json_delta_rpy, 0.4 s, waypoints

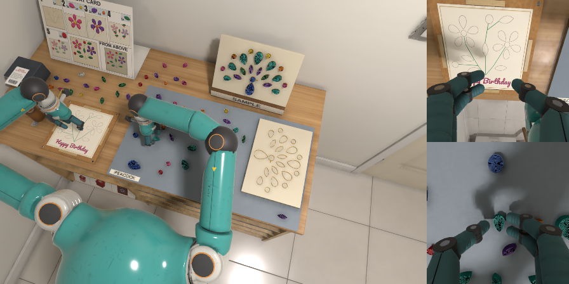R 467 106 837, -1 0 -100, 99 11 -1, 24, tips 0 -21 146, 12 20 147, -12 20 147. L 394 384 912, 1 0 -100, 0 -100 0, 40, tips 0 29 145, 12 -28 147, -12 -28 147. Base. Camera 102 -242 1812, 39 11 -92, 29 -96 1

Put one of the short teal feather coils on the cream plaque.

{"right": {"position": {"x": 0.2, "y": 0.0, "z": -9.9}, "rotation": {"roll": 0.0, "pitch": 0.0, "yaw": 0.7}, "grip": 0.20, "thumb": {"thumb_x": 0.0, "thumb_y": -1.0, "thumb_z": -0.3}, "index": {"index_x": 0.0, "index_y": 0.9, "index_z": -0.4}, "middle": {"middle_x": 0.0, "middle_y": 0.9, "middle_z": -0.4}}, "left": {"rotation": {"roll": -0.1, "pitch": 0.5, "yaw": 0.0}, "thumb": {"thumb_x": 0.0, "thumb_y": 0.3, "thumb_z": 0.3}, "index": {"index_x": 0.0, "index_y": 0.0, "index_z": 0.1}, "middle": {"middle_x": 0.0, "middle_y": 0.0, "middle_z": 0.1}}, "base": {"forward": -0.9, "left": -0.1, "turn_left": 0.0}}
